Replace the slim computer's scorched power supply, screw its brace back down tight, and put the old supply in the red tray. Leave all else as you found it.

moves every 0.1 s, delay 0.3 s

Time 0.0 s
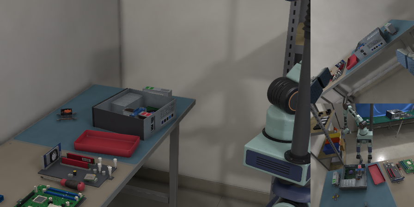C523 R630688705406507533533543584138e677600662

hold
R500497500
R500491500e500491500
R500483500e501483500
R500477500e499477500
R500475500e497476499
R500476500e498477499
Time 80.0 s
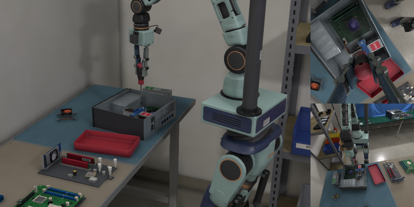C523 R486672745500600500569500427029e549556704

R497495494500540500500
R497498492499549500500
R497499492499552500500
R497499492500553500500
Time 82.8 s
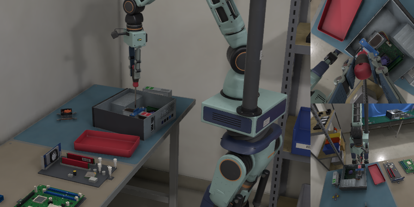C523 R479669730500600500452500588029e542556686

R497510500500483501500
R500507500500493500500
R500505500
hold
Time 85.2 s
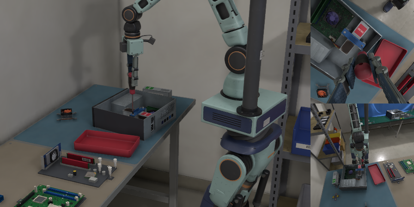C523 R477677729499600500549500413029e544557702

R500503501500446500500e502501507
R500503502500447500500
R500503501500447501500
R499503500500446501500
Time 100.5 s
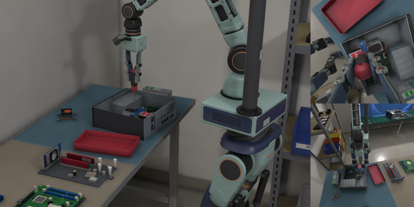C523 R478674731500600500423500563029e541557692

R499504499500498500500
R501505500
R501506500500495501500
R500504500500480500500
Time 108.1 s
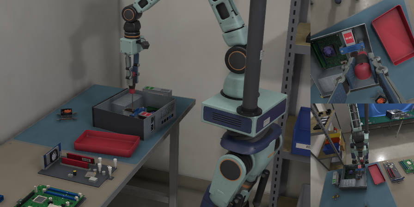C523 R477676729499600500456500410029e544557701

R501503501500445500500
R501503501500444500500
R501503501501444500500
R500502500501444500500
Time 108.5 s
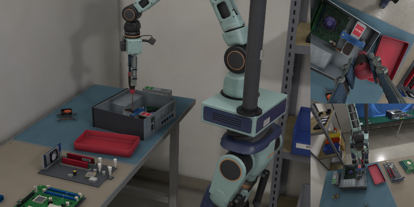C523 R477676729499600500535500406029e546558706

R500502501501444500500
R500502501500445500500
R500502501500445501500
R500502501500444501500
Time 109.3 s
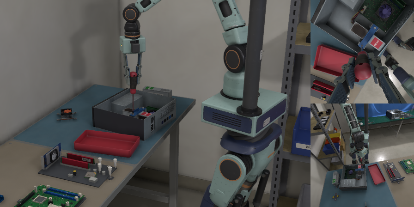C523 R477676730500600500591500542029e549560715

R500493500500502501500
R500494500500530500500
R501497500500548500500
R501499501500556500500
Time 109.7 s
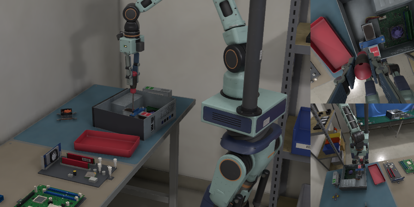C523 R477676730500600500557500582029e551561720

R502500500499557499500
R501499500499557499500
R500499501500557499500
R501500500500556500500
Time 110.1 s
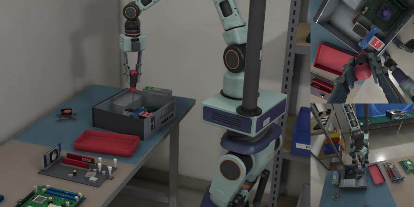C523 R477674730500600500597500526029e551559715

R501500500500558500500
R501499500500557500500
R500499500500558499500
R501500500500558499500
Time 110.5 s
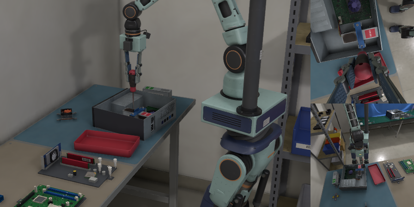C523 R477674730499600500583500444029e549558710

R501500500500557500500
R500500500500557500500
R500499501499557500500
R500500501499558500500
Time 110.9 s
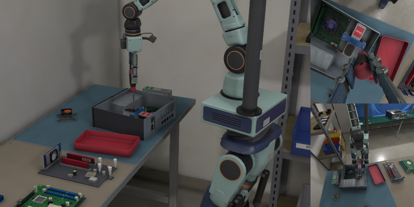C523 R478674730500600500511500401029e547557705

R500499501500557500500
R500499500500557500500
R500499500500558500500
R501500501500558500500
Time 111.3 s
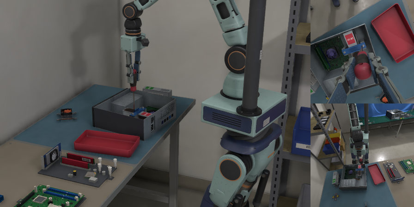C523 R478674730500600500433500426029e546557701

R501500501500557500500
R501500501500558500500
R500500501500553500500
R500500500500533500500
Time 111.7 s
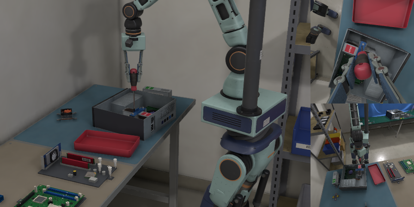C523 R478674731500600500400500502029e544556697

R500500500500511500500
R500499500500502500500
hold
R500500500
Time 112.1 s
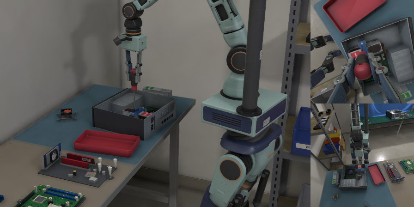C523 R478674731500600500420500560029e543556694

R498502498500498500500
R495504497499497500500
R495504497
R498504499500498500500
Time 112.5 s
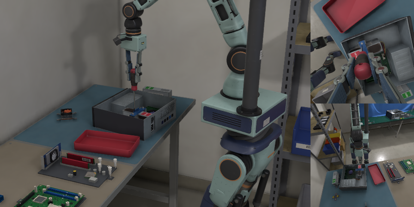C523 R478674731500600500420500560029e543556694

R500505500
R501506500500496500500
R500504500500480500500
R500503499500462500500
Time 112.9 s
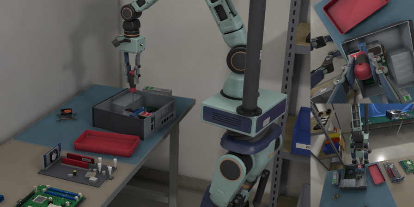C523 R476675730500600500418500557029e541557695

R500503499500451500500
R500503500500447500500
R501503500500447500500
R501503500500446500500
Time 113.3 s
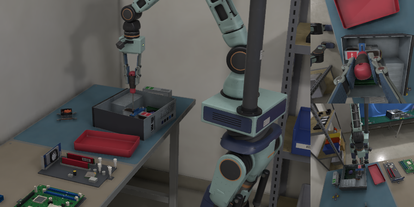C523 R476676730500600500402500522029e541557696

R501503499500445500500
R500503499500445500500
R500503500500445500500
R501503500500445500500
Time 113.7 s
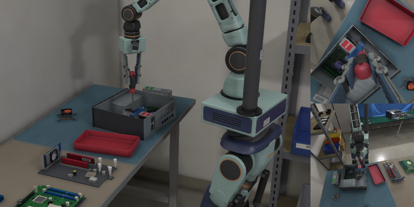C523 R477676730500600500416500445029e543557700

R501502500500446500500e505502514
R501502500500446500500
R501502500500446500500
R501502500500445500500
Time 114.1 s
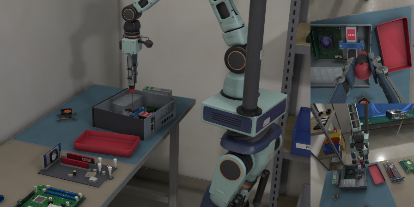C523 R477676729499600500482500402029e545557704

R501502500501445500500
R501502501500445500500
R500502501500445500500
R500502501500445500500
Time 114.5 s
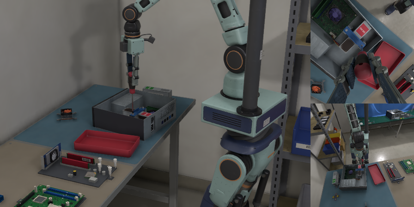C523 R477676729499600500558500419029e547558709

R500502500501446500500
R500502500501446500500
R500502501500445500500
R500502501500446500500
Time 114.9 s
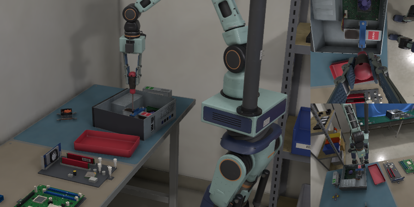C523 R477676730500600500599500486029e549559714

R500502501500445501500
R500501501500450501500
R500497501
R500493500500501500500
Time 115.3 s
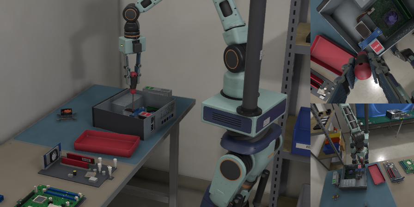C523 R477676730500600500579500561029e551561719

R500493500500530500500
R501497500500549500500
R501499500500556500500
R501499500500557499500
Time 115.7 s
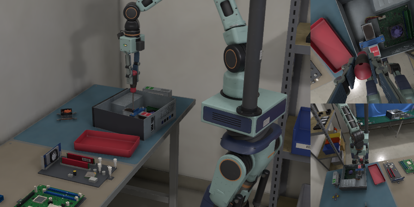C523 R477675730500600500562500578029e553562722

R501499500499556499500
R500500501500556500500
R501500501500557500500
R501500500500557499500
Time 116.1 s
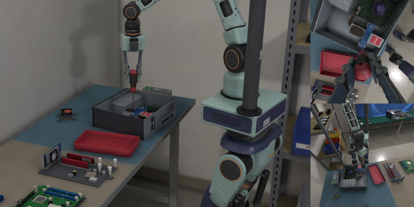C523 R477674730500600500600500507029e551559715

R500499500500557499500
R500499500500557500500
R500500500500558500500
R501500500499557500500
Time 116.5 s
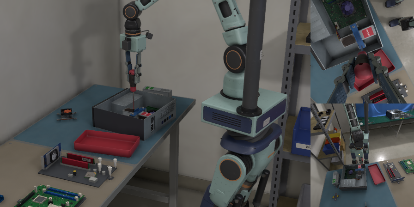C523 R478674730500600500571500430029e549558710

R500499501499557500500
R500499501500558500500
R500499501500556500500
R500500500500557500500
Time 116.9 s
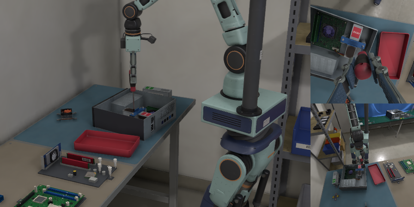C523 R478674730500600499492499400029e547557706

R501500501500557499500
R501500501500558499500
R501500501500558500500
R501499501500556500500
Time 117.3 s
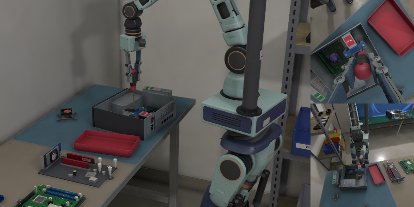C523 R478674730500600500421500439029e546557702

R501499501500558500500
R500500501500554500500
R500500500500533500500
R500500500500512500500
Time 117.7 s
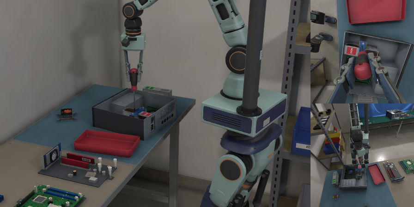C523 R478673731500600500402500521029e544556698

hold
hold
R497501498500498500500
R494503495500497500500
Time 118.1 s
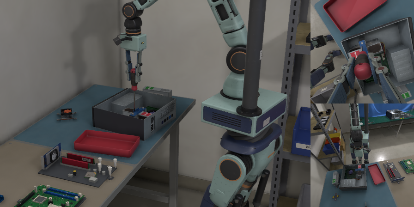C523 R478673731500600500419500558029e543557696

R495504496500497500500
R498505498
R500505500
R500506500500495500500
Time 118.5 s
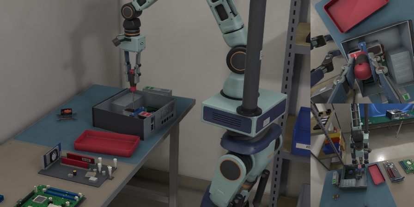C523 R476674730500600500417500556029e542557696

R500504500500478500500
R500502500500461500500
R500502500500450500500
R500502499500445500500
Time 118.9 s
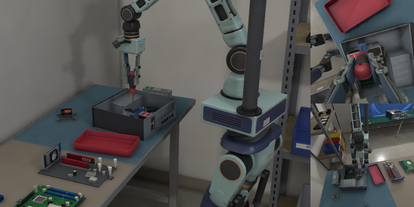C523 R476676730500600500413500550029e541558696

R501502499500444500500
R501502499500443500500e506501514
R501502500500443500500
R501502500499443500500
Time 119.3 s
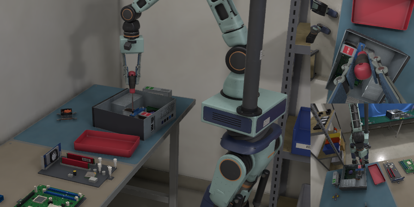C523 R476676730500600500402500478029e542558699

R501502500500445500500
R501502500500444500500
R501502500500443500500
R501502500500444500500
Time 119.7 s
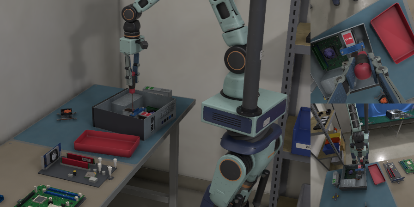C523 R476676729500600500450500413029e545558704

R501502500500444500500
R500502500500443500500
R500502501500444500500
R500502501501444500500
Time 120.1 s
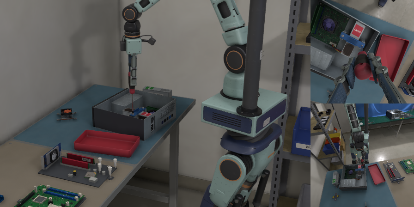C523 R477676729499600500531500405029e547558708

R501502501501443500500
R500502501500443500500
R500502501500443500500
R500502501500444501500
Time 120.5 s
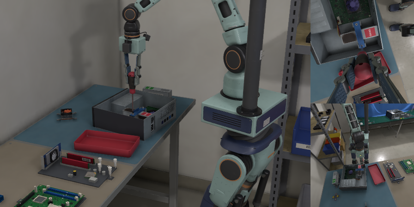C523 R477676729500600500591500459029e549559713

R500502501500444501500
R500501501500447501500
R499497501500466500500
R500493500
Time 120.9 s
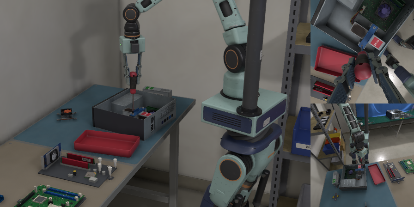C523 R477676730500600500592500539029e551561719

R500491500
R501493500
R502494497
R503495494
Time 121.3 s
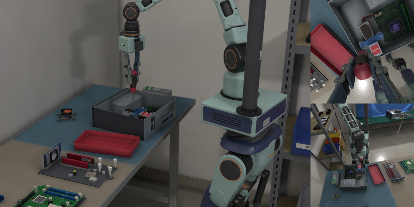C523 R477674730500600500569500572029e553562723

R503496495
hold
hold
hold
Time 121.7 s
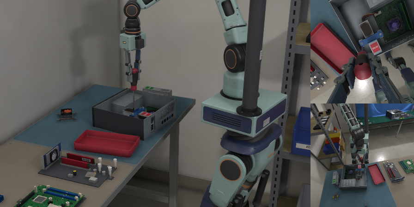C523 R478672728500600500569500572029e554561721

R498496498500499501500
R496491495
R489488487501498502500
R481488477502498503500
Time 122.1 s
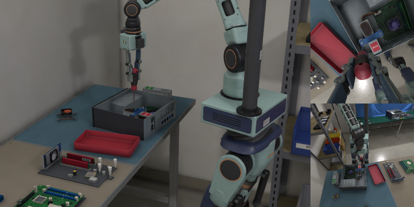C523 R478672728500600500569500572029e554560721

R473493465503497504500
R467499457503497504500
R464502454502497505500
R463502454502497506500
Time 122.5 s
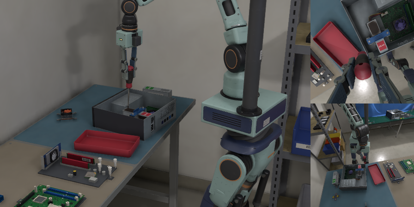C523 R472667721497600502567501574029e554559718

R464502454503497506500
R464502453503497506500
R464503454503496506500
R464502456503496506500
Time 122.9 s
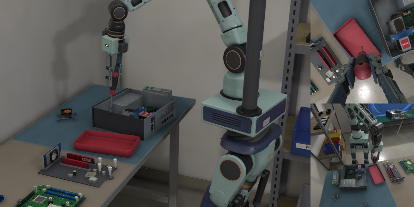C523 R456668702489599506563502577029e543561713

R464502454503497506500
R465502455503497506500
R464502454503497506500
R464502455504497506500
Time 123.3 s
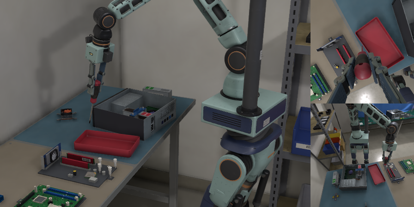C523 R440669682482598510559503581029e530566705

R464503455504497506500
R464503454504496506500
R469505456505496508500
R476509457506497511500e487516466
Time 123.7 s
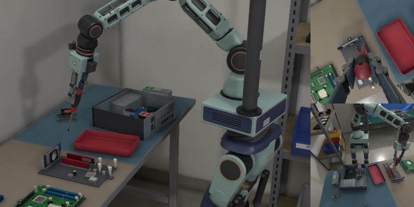C523 R424670662474595515555502583029e517574693

R485513459509497516500e496508463
R493519462511497519500
R499525468511497518500
R501531474510498515500
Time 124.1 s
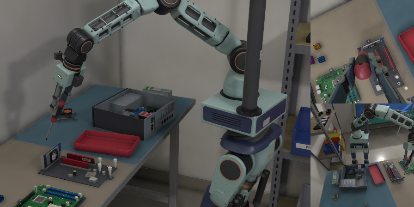C523 R412673643461590521551502586029e508584678

R501538484506499510500
R501543492503499505500
R501545498501499502500
R500541500
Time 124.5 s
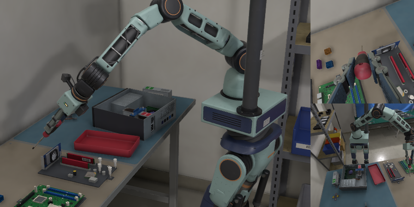C523 R411684630440573532548500588029e509588660

R501534501
R500527500
R500517500e495512499
R501510500500500500507e496508501
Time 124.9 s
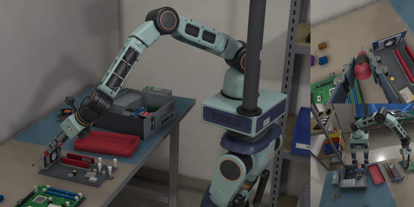C523 R411703629438571533547500588029e505598653

R504505499
R507505496
R510505495
R511506494
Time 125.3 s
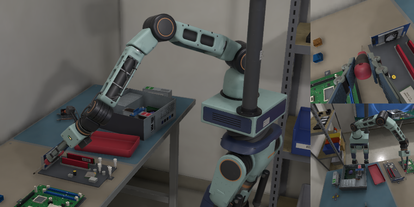C523 R411710629438571533547500588029e503603652

R512510493
R515517492
R518525490
R518529490
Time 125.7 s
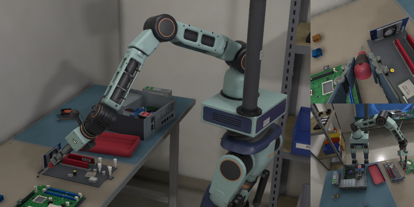C523 R415712626437570533547501588029e504603650

R517532491
R514531493
R510528495
R506520497
